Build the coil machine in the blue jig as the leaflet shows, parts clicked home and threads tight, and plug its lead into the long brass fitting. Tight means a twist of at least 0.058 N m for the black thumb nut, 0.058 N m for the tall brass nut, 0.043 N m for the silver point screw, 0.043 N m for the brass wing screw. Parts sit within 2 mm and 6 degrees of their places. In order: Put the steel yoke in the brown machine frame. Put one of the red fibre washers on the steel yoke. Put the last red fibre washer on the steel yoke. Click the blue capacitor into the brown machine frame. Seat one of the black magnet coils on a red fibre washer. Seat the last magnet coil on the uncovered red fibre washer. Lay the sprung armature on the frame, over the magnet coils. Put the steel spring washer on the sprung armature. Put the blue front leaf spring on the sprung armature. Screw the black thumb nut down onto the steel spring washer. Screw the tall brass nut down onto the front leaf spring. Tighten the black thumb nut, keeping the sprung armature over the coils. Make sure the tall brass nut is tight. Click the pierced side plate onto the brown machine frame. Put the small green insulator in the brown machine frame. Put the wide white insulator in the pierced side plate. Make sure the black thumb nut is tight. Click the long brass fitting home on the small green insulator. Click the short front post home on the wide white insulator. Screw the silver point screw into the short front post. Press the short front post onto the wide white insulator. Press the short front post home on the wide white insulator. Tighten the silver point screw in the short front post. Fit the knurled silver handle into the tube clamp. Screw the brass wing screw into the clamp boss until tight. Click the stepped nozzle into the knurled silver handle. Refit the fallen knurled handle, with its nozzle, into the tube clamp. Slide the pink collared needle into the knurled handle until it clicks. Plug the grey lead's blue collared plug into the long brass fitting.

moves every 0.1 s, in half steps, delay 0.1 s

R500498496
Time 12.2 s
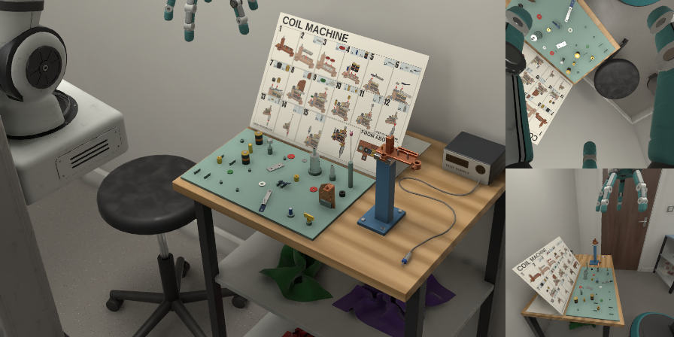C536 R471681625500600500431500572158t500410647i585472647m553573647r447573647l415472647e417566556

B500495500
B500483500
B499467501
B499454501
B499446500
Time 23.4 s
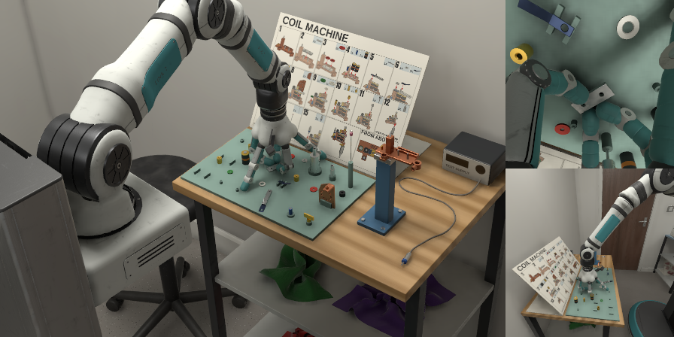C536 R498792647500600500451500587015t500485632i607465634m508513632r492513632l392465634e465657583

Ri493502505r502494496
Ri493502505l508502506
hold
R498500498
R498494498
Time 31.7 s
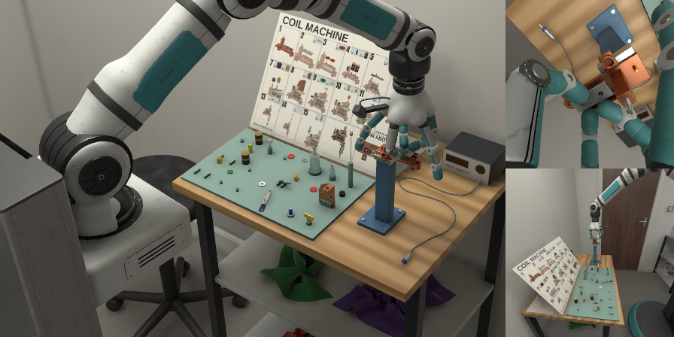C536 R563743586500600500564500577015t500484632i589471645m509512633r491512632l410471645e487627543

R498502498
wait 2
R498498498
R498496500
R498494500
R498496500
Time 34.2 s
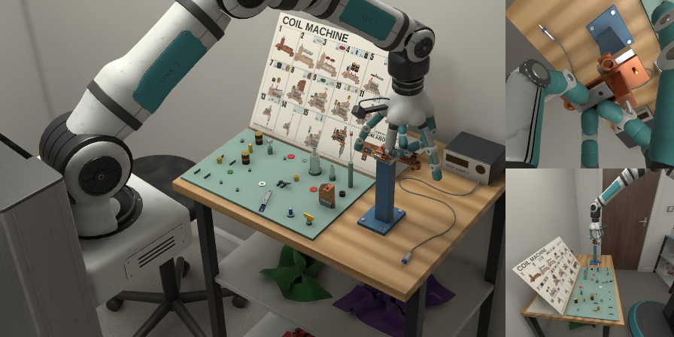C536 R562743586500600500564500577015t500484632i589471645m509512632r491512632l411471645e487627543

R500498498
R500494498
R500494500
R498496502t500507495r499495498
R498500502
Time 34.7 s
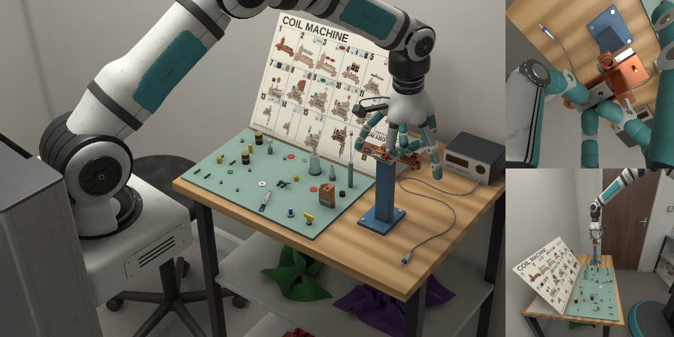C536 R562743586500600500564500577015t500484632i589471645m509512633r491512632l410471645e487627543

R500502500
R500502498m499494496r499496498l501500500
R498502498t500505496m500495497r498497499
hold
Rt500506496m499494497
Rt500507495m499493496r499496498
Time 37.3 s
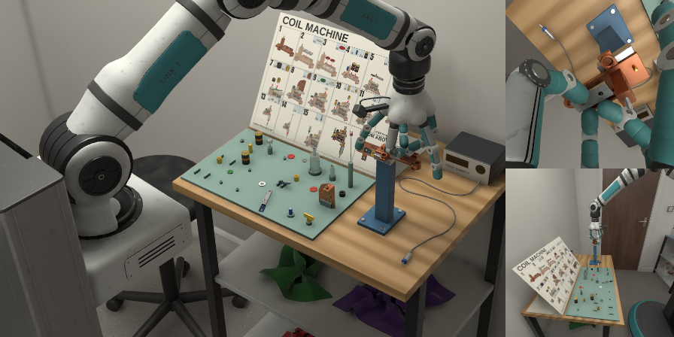C536 R563743586500600500564500577015t500484632i589471645m509512633r491512633l412471645e487627543

hold
R498502498m498493495
R498502498
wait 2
R498498498
R498496498
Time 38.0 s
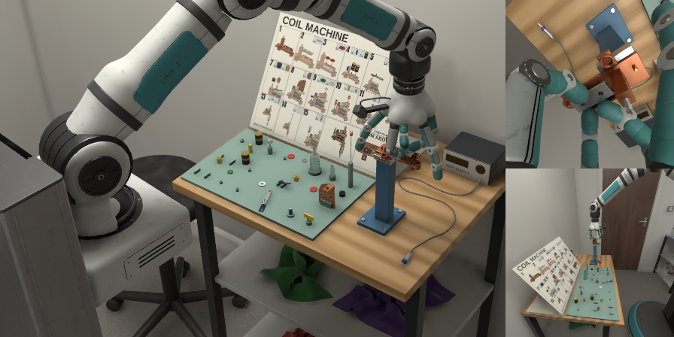C536 R563743586500600500564500577015t500484632i589471645m509512632r491512633l412471645e487628543

R496494496
R494496496
hold
R498502498
hold
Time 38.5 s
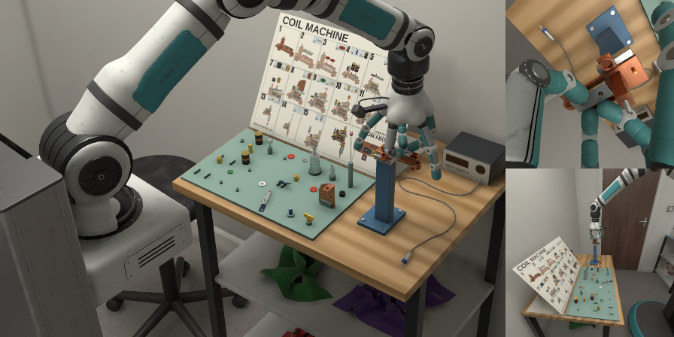C536 R562743586500600500564500577015t500484632i589471645m509512632r491512633l412471645e487627543

R498502498
R498502498
hold
hold
R500498498
R500494498
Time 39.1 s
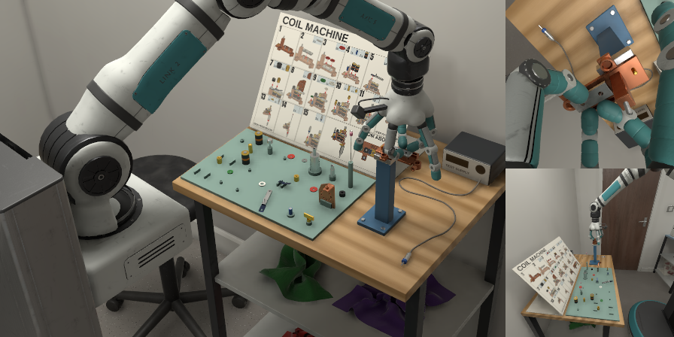C536 R562743586500600500564500577015t500484632i589471645m509512632r491512633l412471645e487627543

R498494500
R498496500
R498500500
R500502500
R500502500
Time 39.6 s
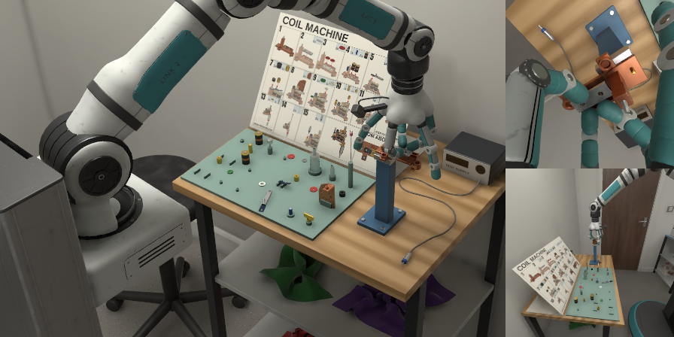C536 R562743587500600500564500577015t500484632i589471645m509512632r491512633l412471645e487627543

R498502498
hold
Rt501507496r500495497
hold
hold
R498498498
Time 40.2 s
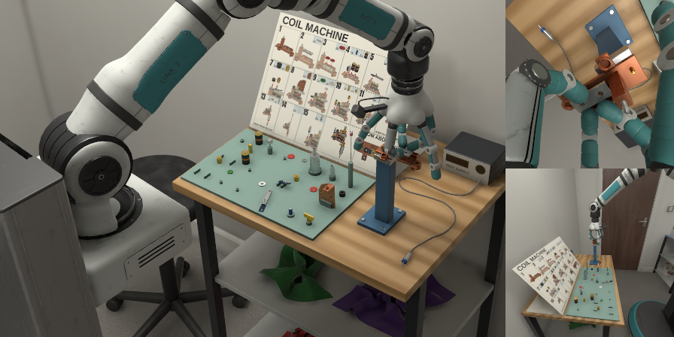C536 R562743587500600500564500577015t500484633i589471645m509512632r491512632l412471645e487627543

R498496496
R502494494
R506496494
hold
R500502496
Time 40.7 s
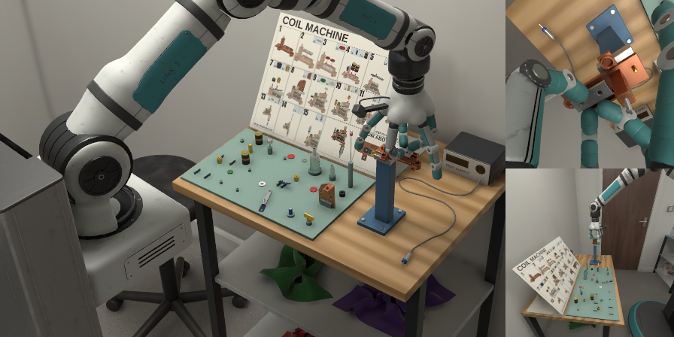C536 R563743586500600500564500577015t500484633i589471645m509512632r491512632l412471645e487627543

R498502498
R498504498
hold
Rt501508494r500497499
hold
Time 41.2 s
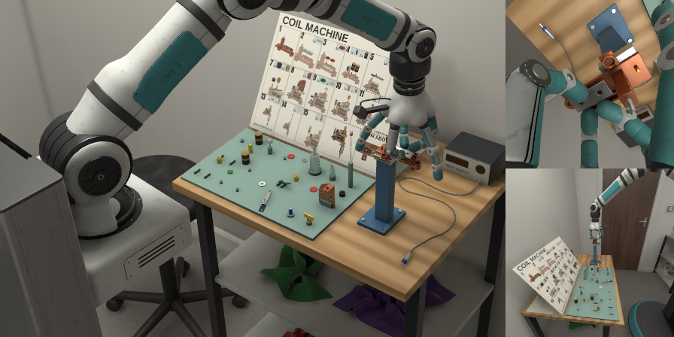C536 R563743586500600500564500577015t500483633i589471645m509511632r491511632l412471645e487628543

hold
R498498498
R498494498
R498494502
R498496504
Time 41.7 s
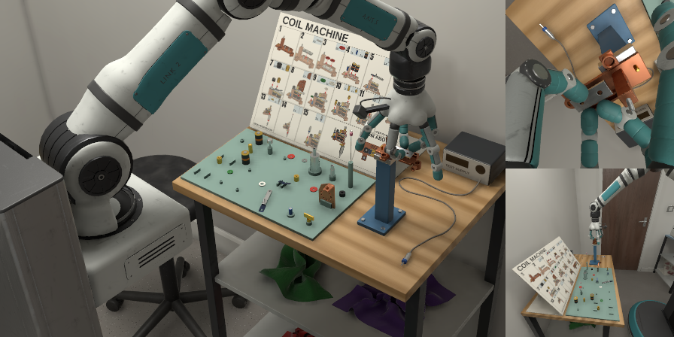C536 R563743586500600500564500577015t500484633i589471645m509512632r491512632l412471645e487627543

R498500502
R498502498t501508493m498494497r499497499
R500502498
R500502498
hold
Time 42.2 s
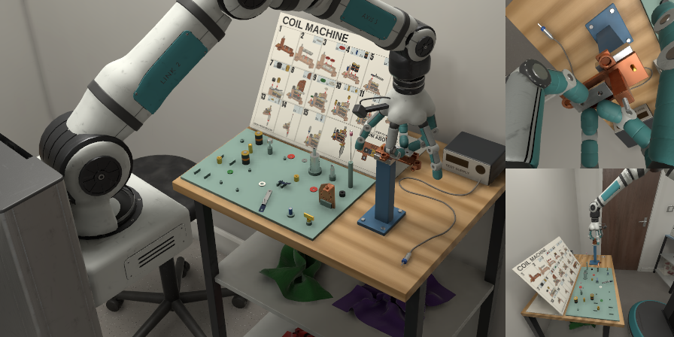C536 R563743587500600500564500577015t500484633i589471645m509512632r491512632l412471645e487628543

hold
R498498498
R498496496
R496496494
R495496492
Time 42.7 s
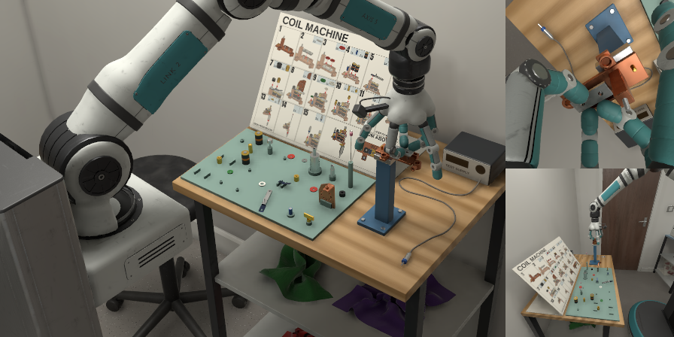C536 R562743586500600500564500577015t500484632i589471645m509512633r491512633l412471645e487627543

R496498494
R498500498
R500502498
R500502498
hold
hold
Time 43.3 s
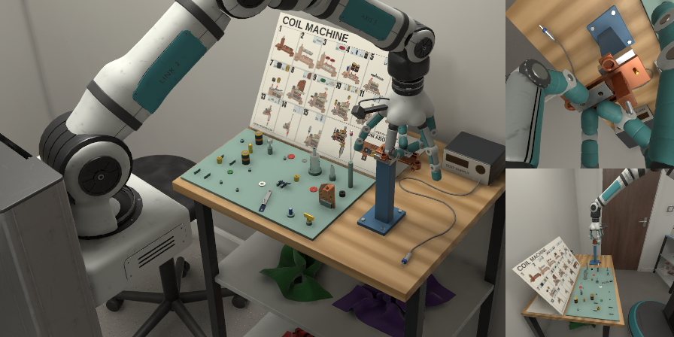C536 R562743586500600500564500577015t500484632i589471645m509512633r491512633l412471645e487627543

R498496498
R498492498
R500492500
R502494502
hold
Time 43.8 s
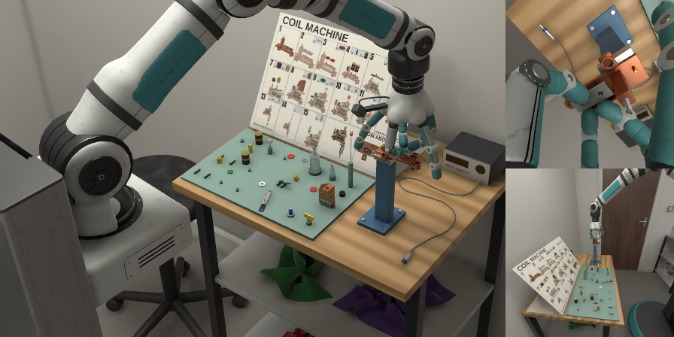C536 R562742586500600500564500577015t500484632i589471645m509512633r491512633l412471645e486627543

hold
hold
R500498500502498500500
R500498502502496500500
R500498500500496500500
hold
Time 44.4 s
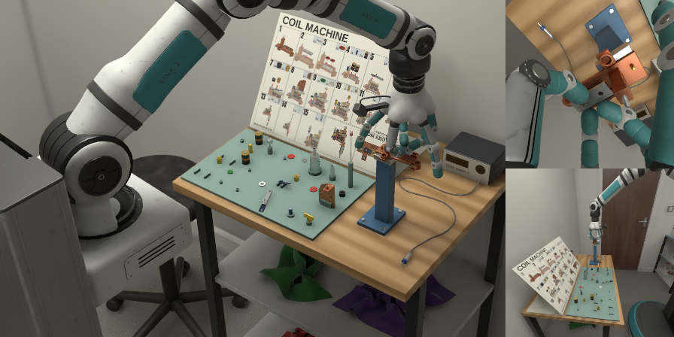C536 R563742587500600500563500578015t500484632i589471645m509512633r491512633l412471645e487627543

hold
R498500500
R498502500
R500504498
R500504498t501507495m498493494r500496497
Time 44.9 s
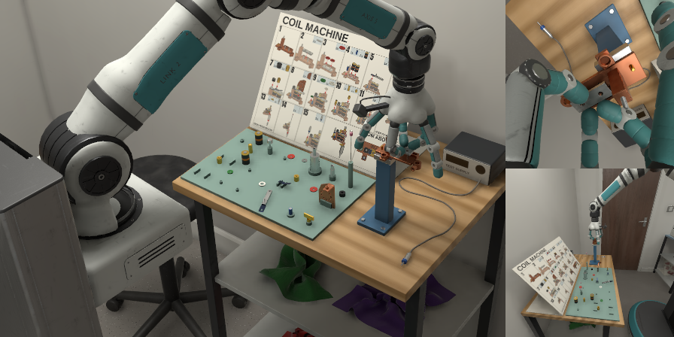C536 R563743587500600500562500578015t500484632i589471645m509512633r491512633l412471645e487627543

hold
R498502498
R498502498
hold
hold
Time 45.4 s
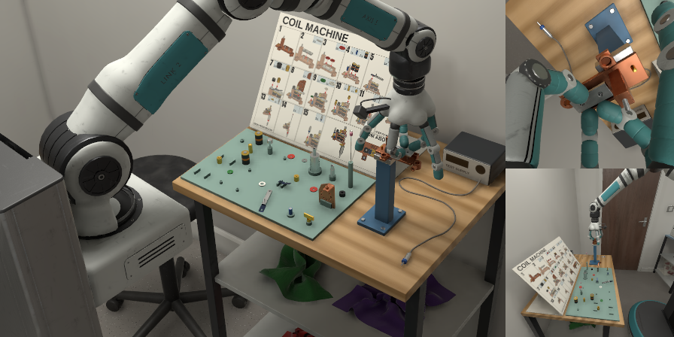C536 R563744587500600500562500578015t500484632i589471645m509512632r491512632l412471645e487628543

R498502498
R498504498
R498506498
R498504498
hold
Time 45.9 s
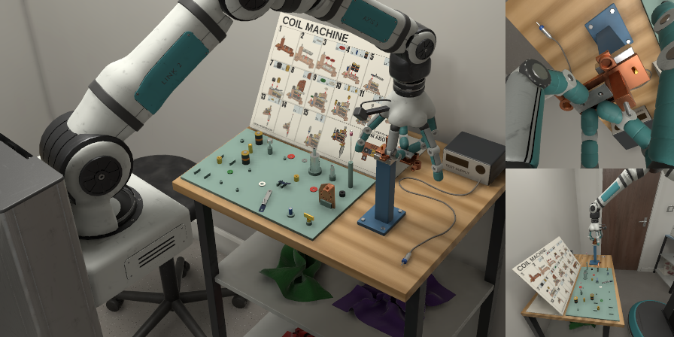C536 R563745587500600500562500578015t500484632i589471645m509513632r491512632l412471645e488628543

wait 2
Rt500504498m499496498r500498499
Rt500499500m500499500r500499500
Rm500501500r500501500
Rm501501500r499501500
Rt500498500r499502500
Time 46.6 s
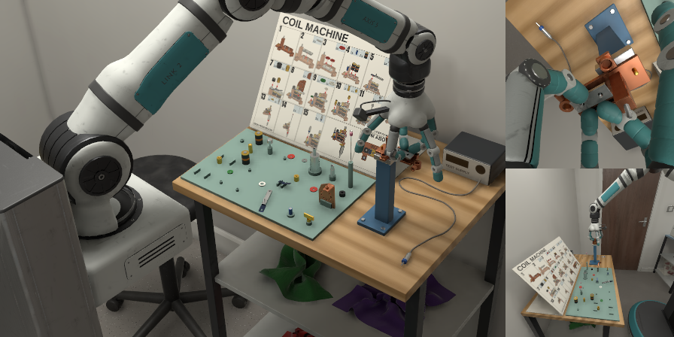C536 R563745587500600500562500578016t500483632i589471645m509513632r491513632l412471645e488628543

Ri506498497m502502500r498502500l494498497
Ri513496493l485495492
Ri513496492l486495492
Ri513496492l487496492
Ri511496491r500501500l489496491
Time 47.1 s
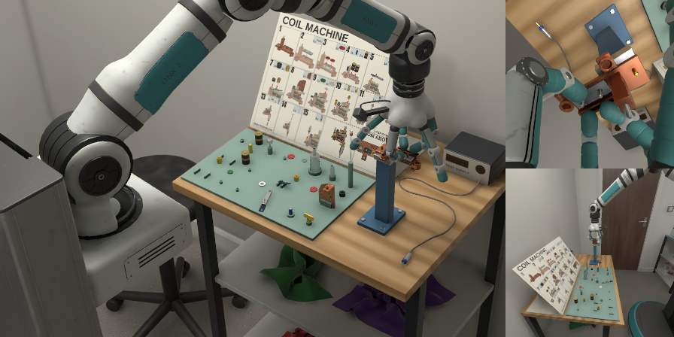C536 R563745587500600500562500578021t500482632i602467638m511515632r489515632l397466637e487628543

Ri510497492l491497493
Rl494498495
Rt500499501m500500501
R498484498500502500500t500497501i502499498m502502501r499502501l499500499
R498458498500508500500r499502500
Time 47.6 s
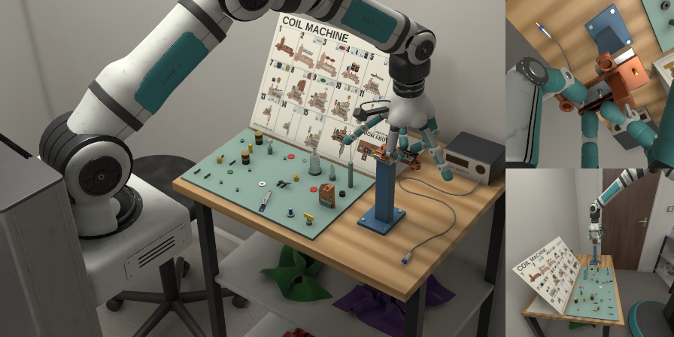C536 R563745587500600500562500578022t500481632i612464630m511515632r489515632l388463630e488628543

R486432499500522500500t500498500l499500499
R464418500500540500500
R438446504500556500500l497499497
R418504505500568500500
R413550516500574500500
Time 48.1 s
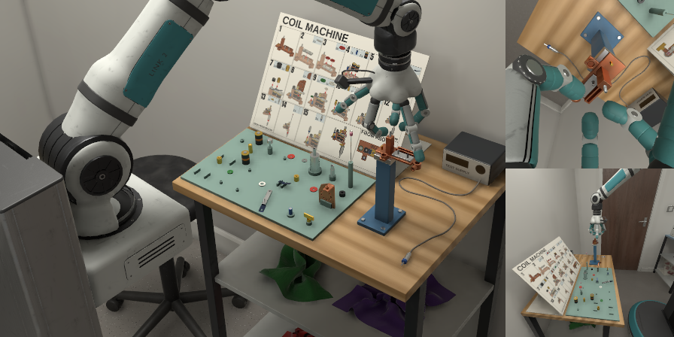C536 R551732588501600500588500547026t500479633i613463629m513517633r488517632l389464631e477617541

R422564527500578500500
R432564538500578500500
R439562546500576502500
R447558553502576502500
R452558557502578500500
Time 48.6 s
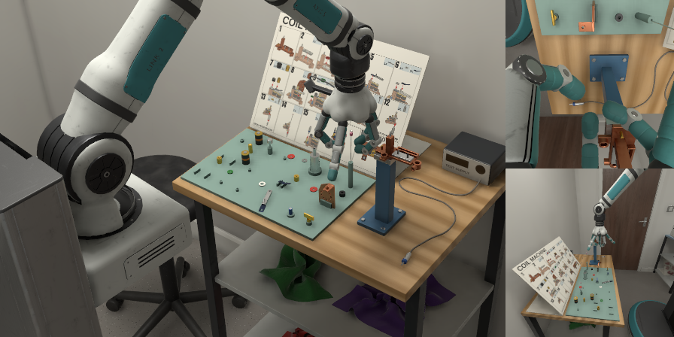C536 R533749599500600499597500478026t500479633i613463629m513517633r488517632l388464630e475620549

R454560561500578500500
R456562565500578500500
R460570567502576500500
R460582563502574500500
R467590550502566500500
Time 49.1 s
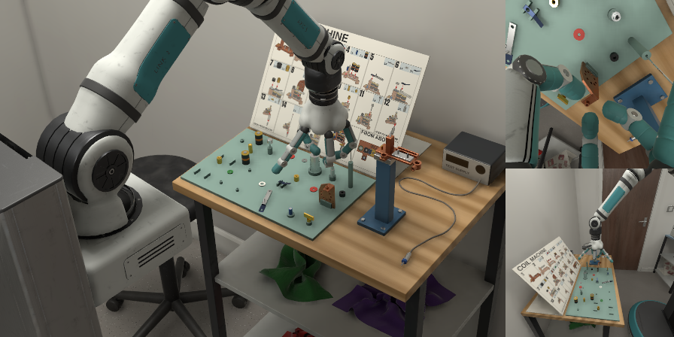C536 R523766615500600499565500424026t500479633i613463629m513517633r488517632l388464630e475629560

R476590536502554498500
R485576521502538498500
R492554506502520500500
R498532500502508500500
hold
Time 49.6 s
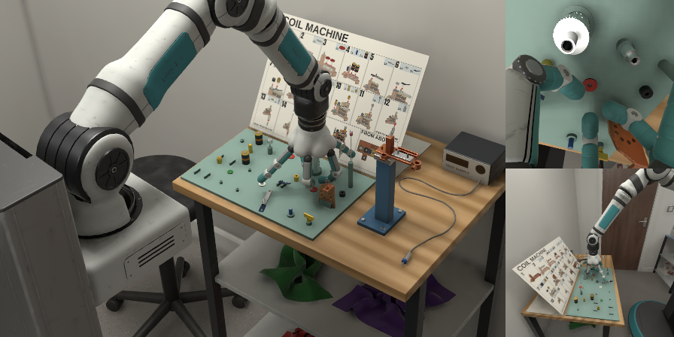C536 R518786623500600499532500405026t500479633i613463629m513517633r488517632l388464630e477646571

hold
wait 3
R502498498
hold
R502498496
hold
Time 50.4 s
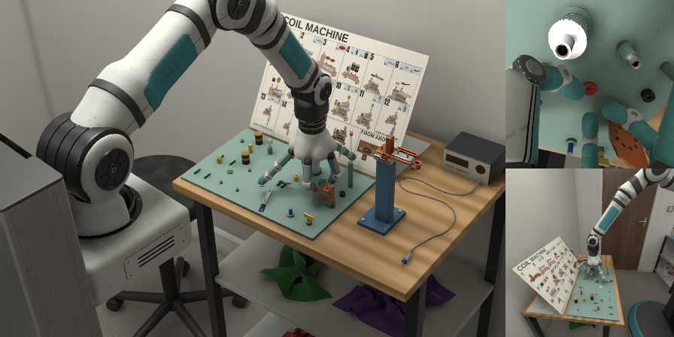C536 R519787623500600500532500405026t500479633i613463629m513517633r488517632l388464630e477646571

hold
hold
R500514498
R500530498
R500530496
R500518496
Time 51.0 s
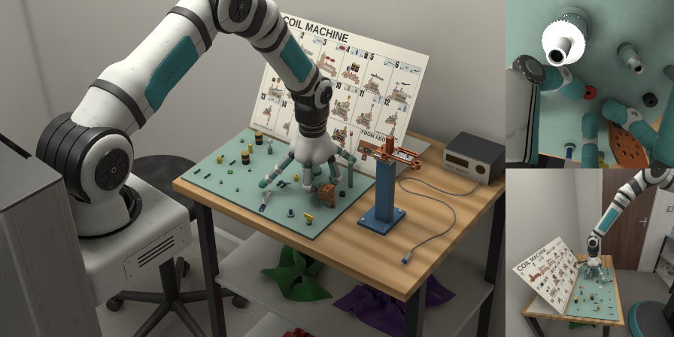C536 R519791623500600500532500405026t500479633i613463629m513517633r488517632l388464630e478650572

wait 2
R498500498
hold
Rt500501500m499499500r501499500l499500499
Rt500505500m497496500r502496500
hold
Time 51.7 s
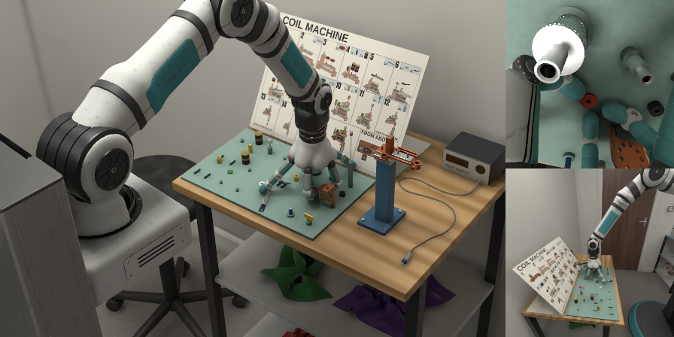C536 R519792623500600500532500405025t500480632i613463629m512516632r488517632l389464631e478651572

Rt500504500m497496500r502496500l498499498
Rt500504500m497496500r503496500
Rt500504500m497496500r503496500
Rt500504500m497496500r503496500
Rt500499500m499500500r501500500
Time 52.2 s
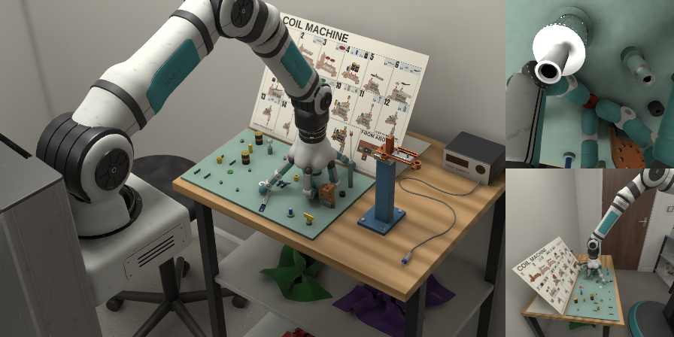C536 R519792623500600500532500405012t500486633i613463629m508511633r492511633l388464630e478651572

Rt500502498i498501502m499499498r501498498l500500499
Rt500504496i495502505m498497496r502497496l504501503
Ri494502505m498497497r502497497l507502506
Ri494502505r502497498l507502505
Ri494502505l506502505
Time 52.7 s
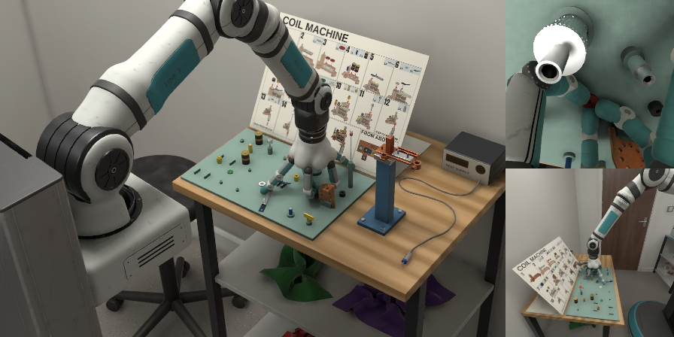C536 R518792623500600500532500405012t500486632i609465633m508511632r492511632l393465634e478651572

Ri494502505l506502505
hold
R502500496
R502494496i494502505l506502504
R502486496
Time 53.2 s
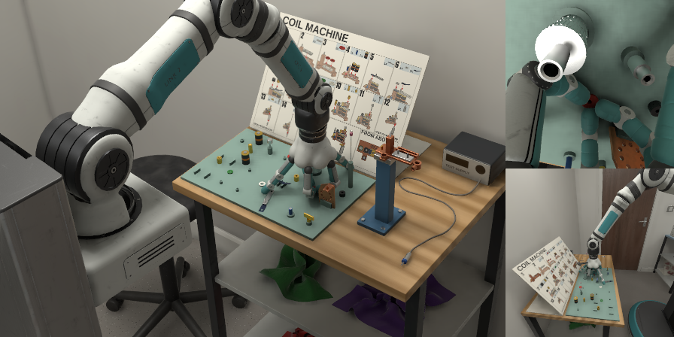C536 R519792623500600500532500405012t500486632i606465635m508511632r492511632l395466636e478650572

R500474496500502500500i494502505
R500458498500504500500l506502504
R502432498500510500500m498497498l506502504
R502410496500514500500
R506392494500520500500
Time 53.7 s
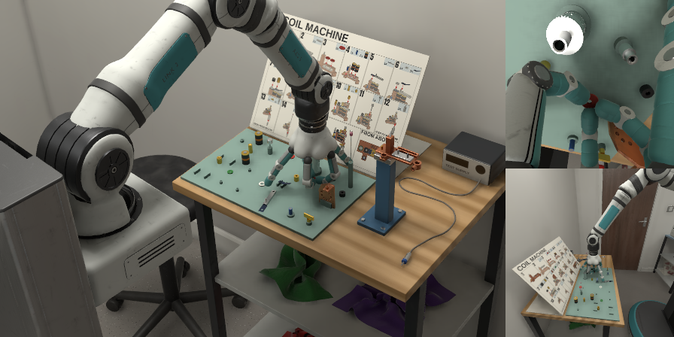C536 R519781622500600500527500404012t500486632i600467640m508511632r492511632l404469642e475640568

R513388491500524500500
R533408478498528500500
R554434462498532500500
R571448447500534500500
R578446439500534500500
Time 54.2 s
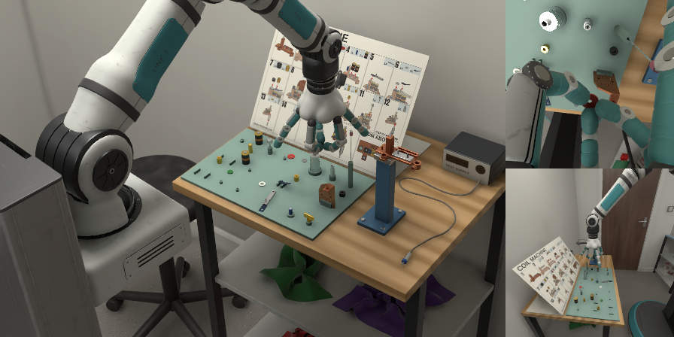C536 R527757617500600500503500400012t500486632i600468640m508511632r492511632l406469643e475628559

R574436437500534500500
R568424442500532500500
R565418444500532500500
R564418442498532500500
R568430438498530500500
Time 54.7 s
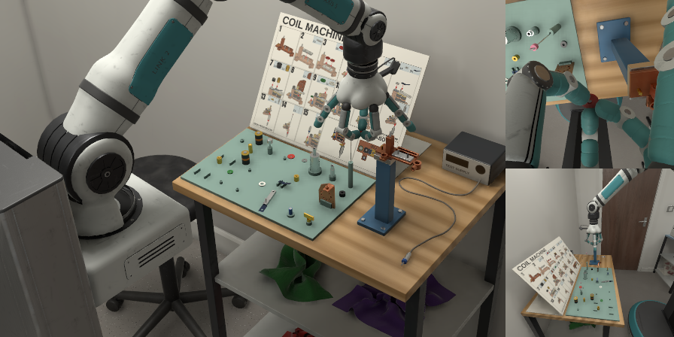C536 R546739601500600500472500404012t500486632i600468640m508511632r492511632l406470643e478621547

R570452437500526500500
R555502450500520500500
R536548468500516500500
R515562485498510500500
R504544496
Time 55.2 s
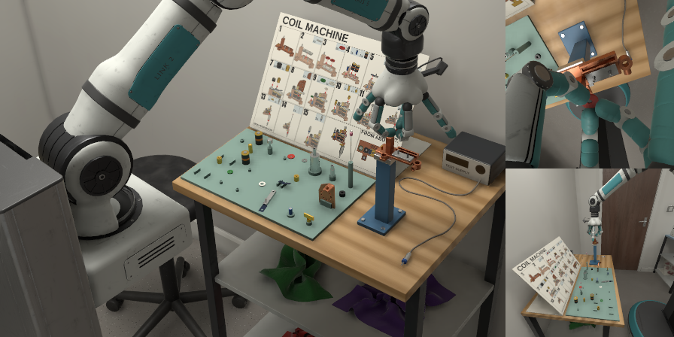C536 R561738589499600500453500412012t500486632i600468640m508511632r492511632l406470643e485626543

R498520498500502498500
hold
hold
R498498498
hold
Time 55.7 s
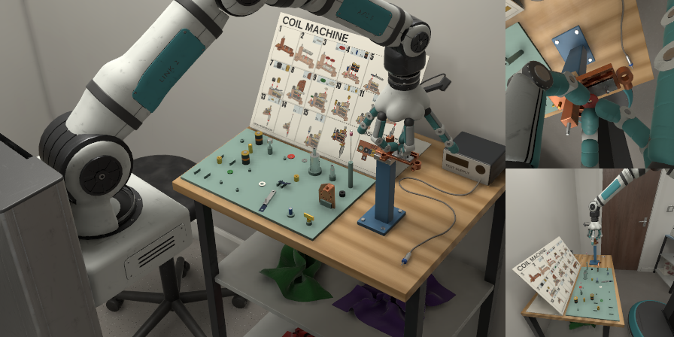C536 R561742589500600500452500412012t500486632i600468640m508511632r492511632l406470643e486627544

R496500498
R494502498
R494502498
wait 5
R498498498
hold
hold
R498500498
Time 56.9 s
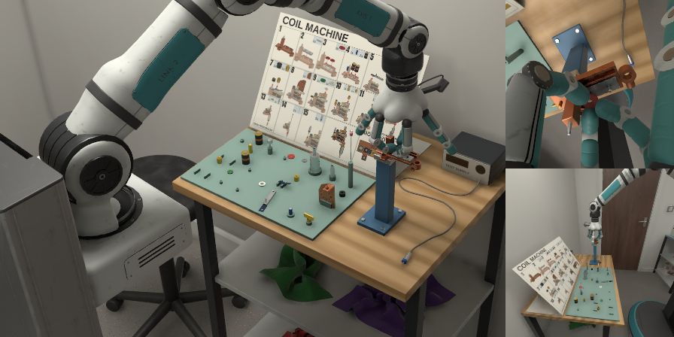C536 R560743589500600500452500412012t500486632i600468640m508511632r492511632l406470643e485626544

R500502498
R500504498
hold
R498502498
R498502498
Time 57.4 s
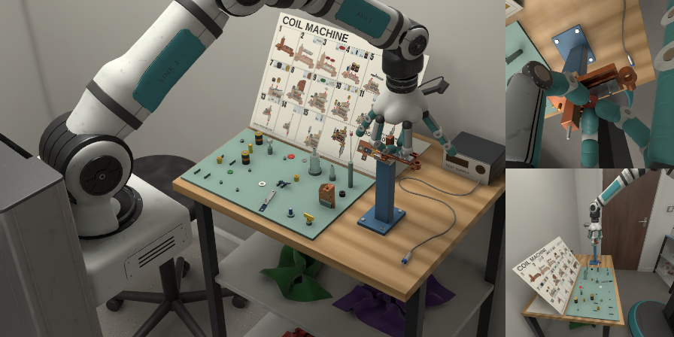C536 R560744589500600500452500412012t500486632i600468640m508511632r492511632l406470643e486627544

hold
hold
hold
R500500498
R500504498
R498504498t500504498r501496497
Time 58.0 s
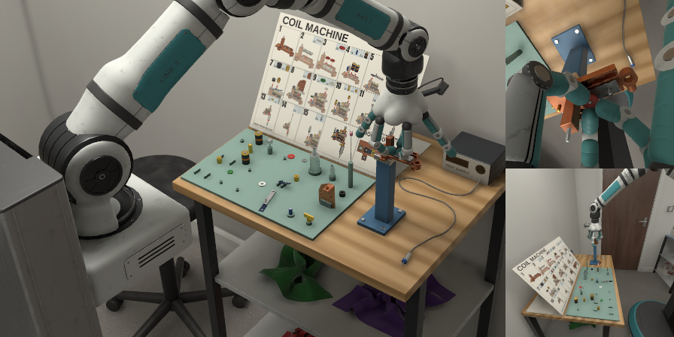C536 R560745589500600500452500412012t500486632i600468640m508511633r492511633l406470643e486627544

R498502498
hold
R500500498
hold
hold
Rt500503498r502497498
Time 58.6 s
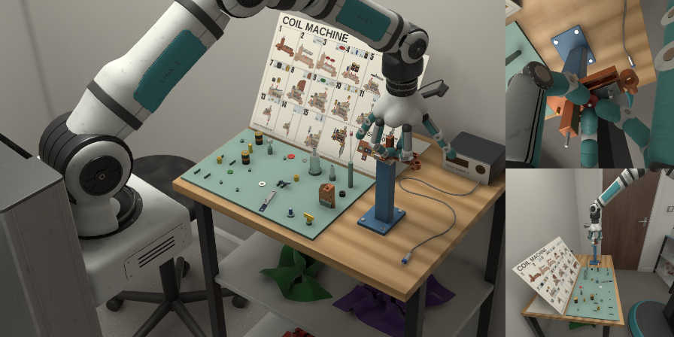C536 R560745589500600500452500412012t500486633i600468640m508511633r491511632l406470643e486628544

Rt500501499m499499499r501499499
Rt500499500m500501500r500501500
Rm501501500
Rt500498500r499501500
Rt500498500m501501500r499501500
R498498498t500496500i506498496m503504500r497504500l492497494
